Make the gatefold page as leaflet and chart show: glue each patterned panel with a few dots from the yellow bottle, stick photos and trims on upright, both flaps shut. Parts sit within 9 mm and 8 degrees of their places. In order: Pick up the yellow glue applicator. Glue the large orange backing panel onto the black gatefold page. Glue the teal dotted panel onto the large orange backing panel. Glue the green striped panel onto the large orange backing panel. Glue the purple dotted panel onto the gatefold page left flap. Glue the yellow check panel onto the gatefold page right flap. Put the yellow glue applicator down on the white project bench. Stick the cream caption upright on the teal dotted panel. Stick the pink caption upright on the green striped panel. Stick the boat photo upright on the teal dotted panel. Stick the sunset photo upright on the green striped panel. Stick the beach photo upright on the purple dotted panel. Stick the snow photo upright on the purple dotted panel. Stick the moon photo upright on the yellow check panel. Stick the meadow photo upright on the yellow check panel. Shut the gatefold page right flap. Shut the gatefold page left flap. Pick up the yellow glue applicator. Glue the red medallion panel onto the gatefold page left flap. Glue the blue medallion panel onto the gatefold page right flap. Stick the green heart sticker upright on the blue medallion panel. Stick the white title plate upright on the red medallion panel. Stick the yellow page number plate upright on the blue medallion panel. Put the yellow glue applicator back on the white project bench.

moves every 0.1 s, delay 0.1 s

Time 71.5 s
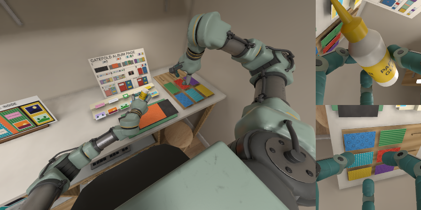C549 R533577361498593537497463593043t500471646i526515647m475515646e599547332 L483616364519519596410463525034t500536647i519491645m486488644e417613264 E471549

L502522499
L500509498
R500498498
hold
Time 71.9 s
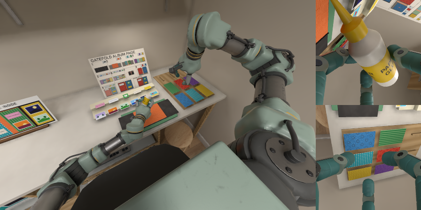C549 R533577361499593538497462593043t500471646i526515647m475515646e599547332 L485625364519519596410463525034t500536647i519491645m486488644e420616262 E471549

hold
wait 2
R498498498
R497498497 L499497499
hold
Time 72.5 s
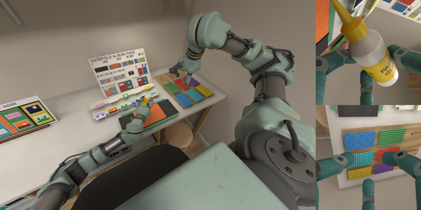C549 R533576361499593538497462593043t500471646i526515647m475515646e599547332 L485625365519519596410463525034t500536647i519491645m486488644e420616262 E471549

hold
hold
L496495503497499497500
L494493508495498494500
L492494510494498492500
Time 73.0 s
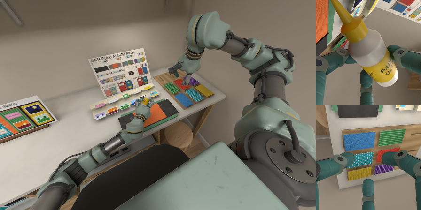C549 R533576361499593538497462593043t500471646i526515647m475515646e598546333 L483624366518521596409467525034t500536647i519491645m486488644e419615264 E471549

R499498498 L494499509495498492500
L495501505
hold
hold
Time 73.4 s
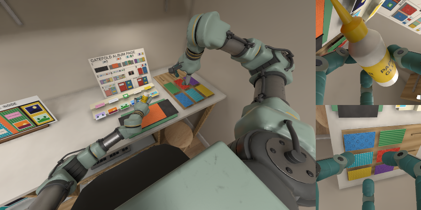C549 R533576361499593538497462593043t500471646i526515647m475515646e598546332 L482624369518524595406475524034t500536647i519491645m486488644e419614265 E471549

hold
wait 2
L501499499
hold
L501499498
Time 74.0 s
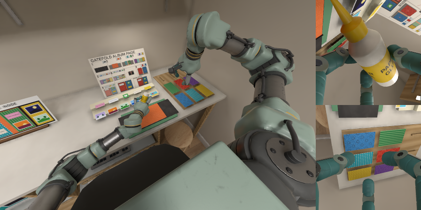C549 R533576361499593538497462593043t500471646i526515647m475515646e598546332 L482624369518524595406475524034t500536647i519491645m486488644e420614265 E471549

hold
hold
hold
L495504494
L491510490
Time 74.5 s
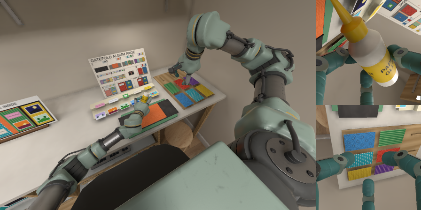C549 R533576361499593538497462593043t500471646i526515647m475515646e598546332 L481625368518524595406474524034t500536647i519491645m486488644e419614264 E471549

L488514488500501499500
L489513488
L490511490
L493509491
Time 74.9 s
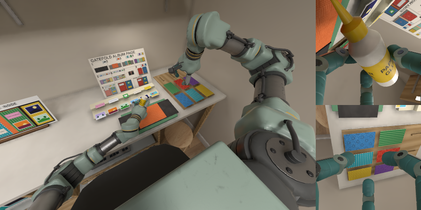C549 R533576361499593538497462593043t500471646i526515647m475515646e598546333 L478631364519524595406475525034t500536647i519491645m486488644e416617259 E471549

L496505494
hold
hold
L500498499
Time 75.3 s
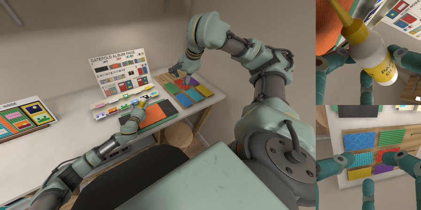C549 R533576361499593538497462593043t500471646i526515647m475515646e598546333 L477632364519524595406475525034t500536647i519491645m485488645e415617258 E471549

L501495501
L505491501500500500500
L514488488e504500504
L523489471e507508495
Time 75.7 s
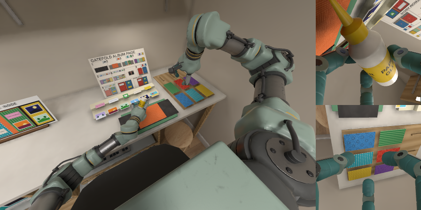C549 R533576361499593538497462593043t500471646i526515647m475515646e599546332 L479630363519524595406475525034t500536647i519491645m485488644e416617259 E471549

R500498498 L527495456
L523501452
L512506462
L501508477
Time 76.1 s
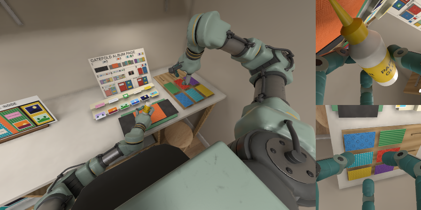C549 R533576361498593538497462593043t500471646i526515647m475515646e598546333 L487630348519524595406475525034t500535647i519491645m485488644e419624252 E471549

L496506491
hold
hold
L500498499
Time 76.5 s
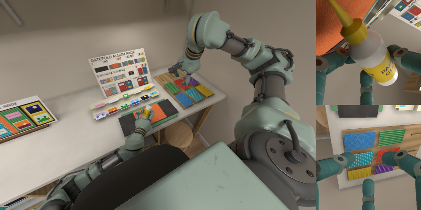C549 R533576361499593537497462593043t500471646i526515647m475515646e598546333 L486632346519524595406475525034t500535647i519491645m485488645e418625249 E471549

L502495501
L507491504
L519491512
L530494517
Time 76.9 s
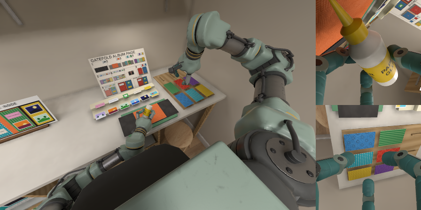C549 R533576361499593538497462593043t500471646i526515647m475515646e598546333 L489630348519524595406475525034t500535647i519491645m485488644e421624252 E471549

L523501511
L509505500
L498506494
hold
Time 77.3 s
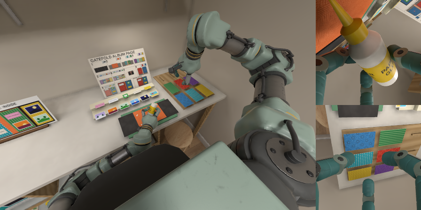C549 R532576361498593537497462593043t500471646i526515647m475515646e598546332 L494631350519524595406475525034t500535647i519491645m485488644e426625254 E471549

hold
L500498499
L502495502
L503491507
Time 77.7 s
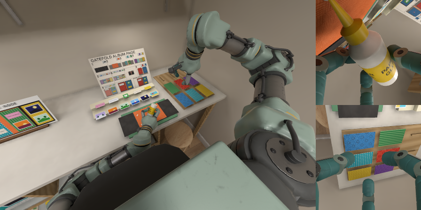C549 R533576361499593538497462593043t500471646i526515647m475515646e598546333 L495631351519524595407475525034t500535647i519491645m485488644e426625254 E471549

L496489522e499485521
L486490538
L476495546
L473500542
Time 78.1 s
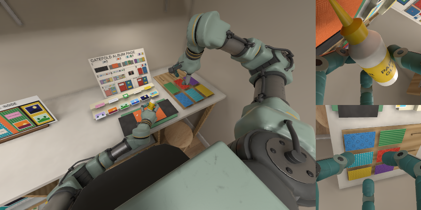C549 R532576361499593538497462593043t500471646i526515647m475515646e598546333 L491629362519524595406475525034t500535647i519491645m485488644e425619262 E471549

L478505524
L486507505
L494506495
hold
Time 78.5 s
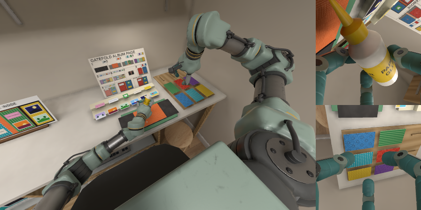C549 R533576361499593538497462593043t500471646i526515647m475515646e598546332 L485631368519524595406475525034t500535647i519491645m485488644e422617263 E471549

hold
hold
L502495501
L506491505
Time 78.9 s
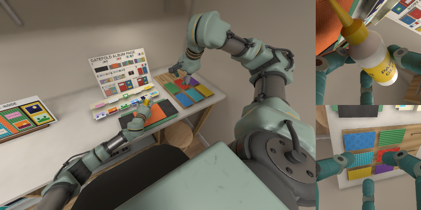C549 R533576361499593538497462593043t500471646i526515647m475515646e598546332 L485631368519524595407475525034t500535647i519491645m485488644e422617263 E471549

L520488513
L532489519
L529492516
hold
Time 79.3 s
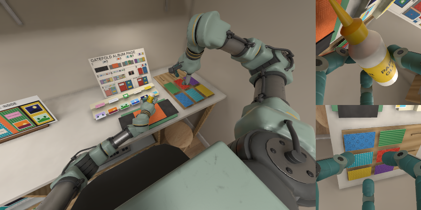C549 R533576361498593538497462593043t500471646i526515647m475515646e598546332 L494628374519524595407475525034t500535647i519491645m485488644e431614269 E471549

L502498500
hold
hold
hold
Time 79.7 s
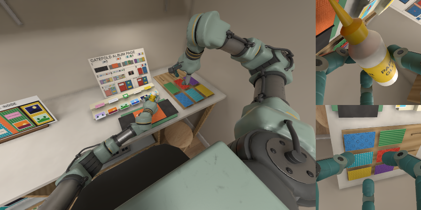C549 R532576361499593538497462593043t500471646i526515647m475515646e598546333 L495628374519524595406475525034t500535647i519491645m485488644e432614270 E471549

hold
L514501505
L525503510
L522506507
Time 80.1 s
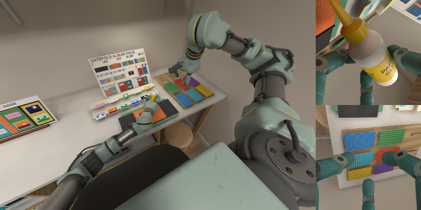C549 R533576361499593538497462593043t500471646i526515647m475515646e598546332 L499629376520524595406475525034t500535647i519491645m485488644e437614271 E471549

L507508499
L497506495
hold
hold
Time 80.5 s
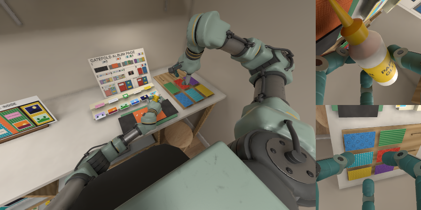C549 R532576361499593538497462593043t500471646i526515647m475515646e598546333 L500631376519524595406475525034t500535647i519491645m485488644e439615271 E471549

hold
L502495501
L506491501
L515488488e506499502
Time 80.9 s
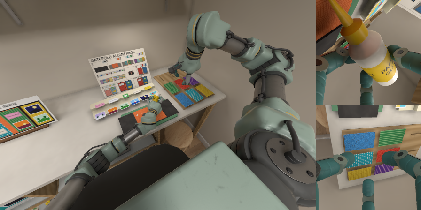C549 R533576361499593538497462593043t500471646i526515647m475515646e598546332 L501630377519524595407475525034t500535647i519491645m485488644e439614271 E471549

L523489471
L526495455
L522501451
L512506462
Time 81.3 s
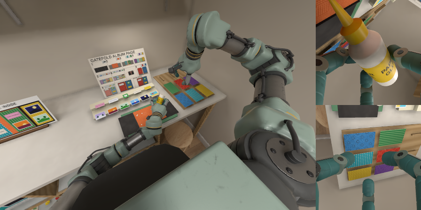C549 R532576361499593538497462593043t500471646i526515647m475515646e598546332 L509629364519524595407475525034t500535647i519491645m485488644e442620266 E471549

L502508478
L496506491
hold
hold
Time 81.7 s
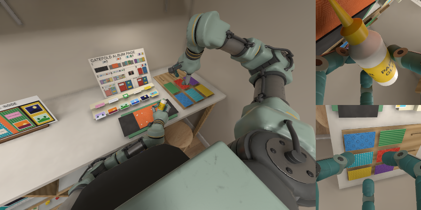C549 R532576361499593538497462593043t500471646i526515647m475515646e598546333 L510632359519524595406475525034t500535647i519491645m485488645e441623262 E471549

L500498499
L502495501
L507491505
L519491512
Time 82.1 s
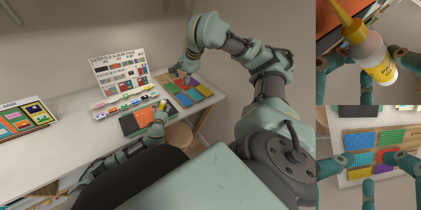C549 R532576361499593538497462593043t500471646i526515647m475515646e598546333 L511631360519524595406475525034t500535647i519491645m485488644e442623263 E471549

L529494516e528483521
L524501510e519485518
L509505501e504491510
L498506495e496498502
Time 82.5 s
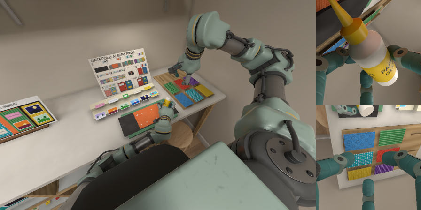C549 R532577361498593537497462593043t500471646i526515647m475515646e598546332 L518631364519524595407475525034t500535647i519491645m485488644e449619268 E471549

hold
hold
hold
L502495502
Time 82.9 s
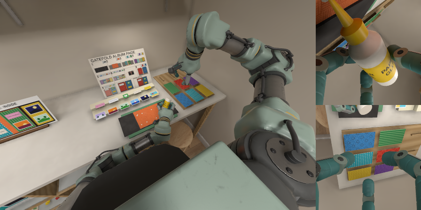C549 R532576361499593538497462593043t500471646i526515647m475515646e598546333 L518632363519524595406475525034t500535647i519491645m485488644e448619268 E471549

L503491507
L496488522
L486490537
L476495545
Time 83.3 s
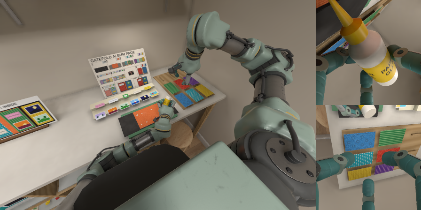C549 R532576361498593538497462593043t500471646i526515647m475515646e598546333 L516629371519524595407475525034t500535647i519491645m485488644e448614272 E471549

L473500542
L477506524
L485508506
L493506495
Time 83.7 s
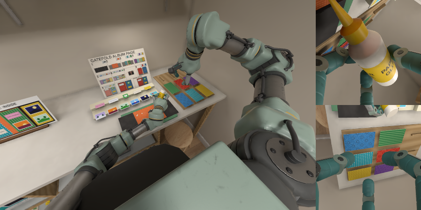C549 R532577361499593538497462593043t500471646i526515647m475515646e598546332 L508632381519524595406475525034t500535647i519491645m485488644e447609276 E471549

hold
hold
L500497499
L502485501
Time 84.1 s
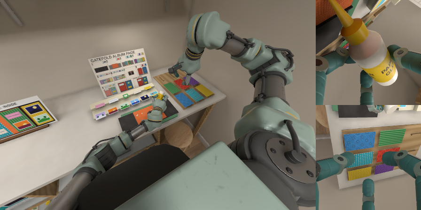C549 R532576361499593538497462593043t500471646i526515647m475515646e598546333 L508632381519524595407475525034t500535647i519491645m485488644e446610276 E471549

L504472503
L504463503e497482514
L502464501
L500475499
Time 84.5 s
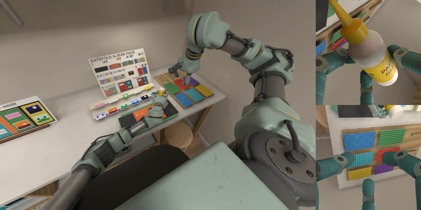C549 R532576361499593538497462593043t500471646i526515647m475515646e598546332 L509621382519524595407475525034t500535647i519491645m485488644e445605279 E471549

hold
L500496498
hold
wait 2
R503490502500497498500t500495500i504502500m496502500 L490490497500499499500
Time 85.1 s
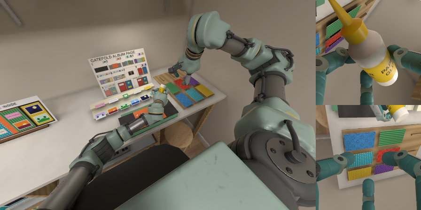C549 R532576361499593538497462593043t500471646i526515647m475515646e598546332 L509619382519524595406475525034t500535647i519491645m485488644e444604280 E471549

R506483506499492496500t500487500i511507500m489507500 L478482495499497498500
R511484512497484494500t500479500i518511500m482510500 L459481492498493496500
R514492515496477491500t500475500i522513500m478513500e506502496 L446486489498489493500
R517500518495473490500t500475500i524514500m476514500 L436493487498487491500
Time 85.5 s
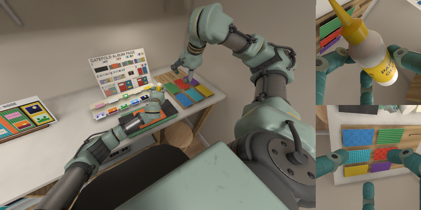C549 R535572364499594535483465592072t500455647i538522647m462522647e599545332 L500614381515525596404479521034t500535647i519491645m485488644e436606278 E471549

R518505519495471490500t500475500i522513500m477513500 L433496487499486490500
R518507519495470490500t500484500 L432498487500486490500
R518509519495470491500i508504499 L432499487501486490500e470512477
R518510519495470491500e501510499 L432500487502486490500
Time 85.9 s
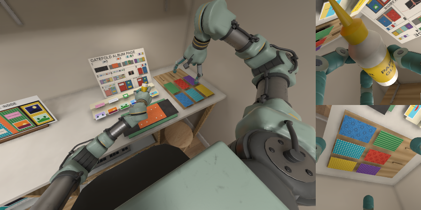C549 R543575372499596527443477579129t500427647i563536647m437536647e601549331 L472613376500526597400493502034t500535647i519491645m485488644e424612269 E471549

R518511520495470492500 L431501487502486490500
R518512520495470492500 L432501487503486490500
R518513520495469493500 L432501487504486491500
R518515519495469494500 L433501487505486491500
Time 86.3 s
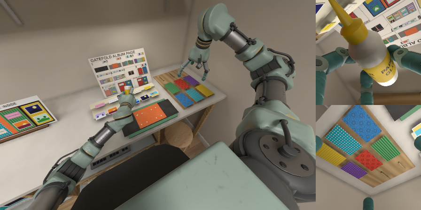C549 R549579379499598521419487557131t500426647i564536647m436537647e601552331 L450613372488524596401504486034t500535647i519491645m485488644e415616259 E471549

R518516520495469494500 L433501487506487491500e478505476
R518517520495469495500e492512505 L437501488506489492500
R518518520495469495500 L442500489505491494500
R518519520496469496500 L453500491503494496500
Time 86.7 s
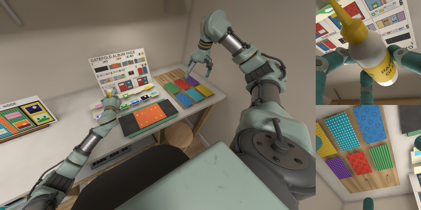C549 R556586387499599513403496522131t500426647i564536647m436537647e599557332 L426614368475519595405516472034t500535647i519491645m485488644e406618250 E471549

R518521520496469496500e488513507 L465498493502497498500
R519524520495469497500 L480498495
R519528520495469497500
R518536520495470498500
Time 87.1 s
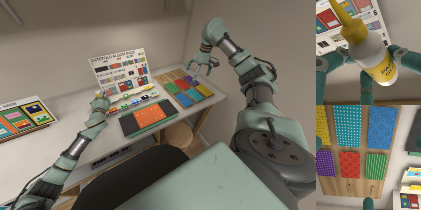C549 R564596396499600505402500479131t500426647i564536647m436537647e595562334 L414614366472518594407520469034t500535647i519491645m485488644e402617247 E471549

R517544518496472498500 L500498499
R514551514497478499500
R510554510498485499500
R506552505
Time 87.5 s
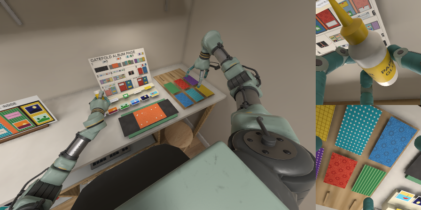C549 R569612401499600500412499453131t500426647i564536647m436537647e588573336 L414614366472518594407519469034t500535647i519491645m485488644e402617247 E471549

R503546502
R502536500 L500498498
R500527499501500500500
R500515498
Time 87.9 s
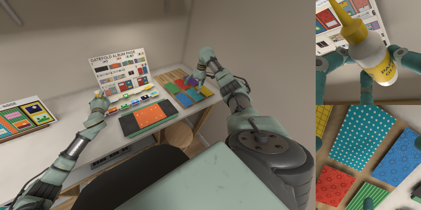C549 R570628403500600499414499449131t500426647i564536647m436537647e586580335 L414614366472518594407519469034t500535647i519491645m485488644e402617247 E471549

hold
hold
hold
hold
hold
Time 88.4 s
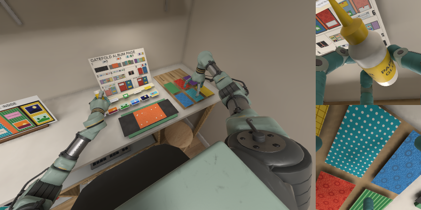C549 R570631403500600499414500449131t500426647i564536647m436537647e586581334 L414614366472518594407519469034t500535647i519491645m485488644e402617247 E471549

R501509498
R502520498
R502527498501501500500
R501524498
R501518498
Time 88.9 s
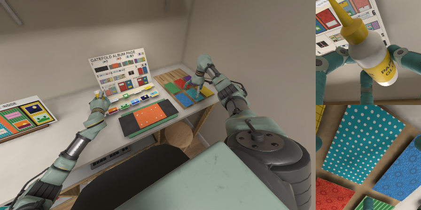C549 R571640403500600500413500450131t500426647i564536647m436537647e585585333 L414614366472518594407519469034t500535647i519491645m485488644e402617247 E471549

R500514498
R500511498
R499510498
R499506498
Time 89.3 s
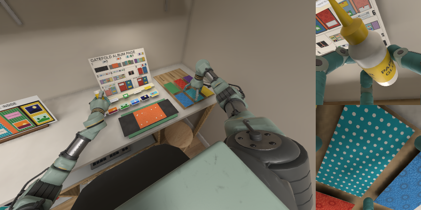C549 R571645403500600500413500450131t500426647i564536647m436537647e584587333 L414614366472518594407519469034t500535647i519491645m485488644e402617247 E471549

hold
hold
Rt500505500i496498500m503498500
Rt500513500i489494500m510494500
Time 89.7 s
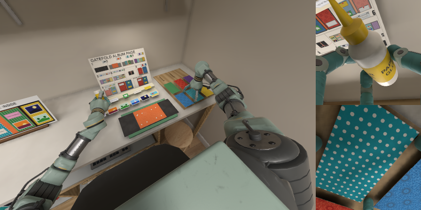C549 R571646403500600500413500450129t500427647i563536647m437536647e584587333 L414614366472518594407519469034t500535647i519491645m485488644e402617247 E471549

hold
Ri496498500m508495500
Rt500493500i496498500m504498500
Rt500495500m501499500
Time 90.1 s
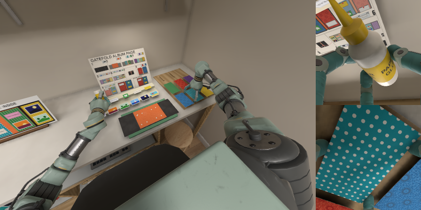C549 R571646403500600500413500450112t500435647i555533646m446532647e584587333 L414614366472518594407519469034t500535647i519491645m485488644e402617247 E471549

R500497498m502499500
R500491498t500503500i495497500m503498500
R500484498t500504500m504497500
R500474498t500508500i500499500m501499500
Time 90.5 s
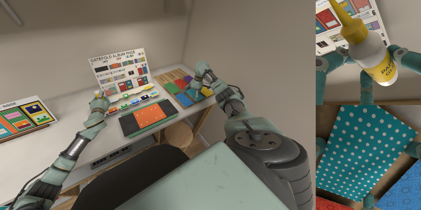C549 R571644403500600500413500450108t500433647i550530646m448530647e584586333 L414614366472518594407519469034t500535647i519491645m485488644e402617247 E471549

R499466497t500505500i498498500m502498500e499491505
R499463498e499489505
R499465498
R500476498
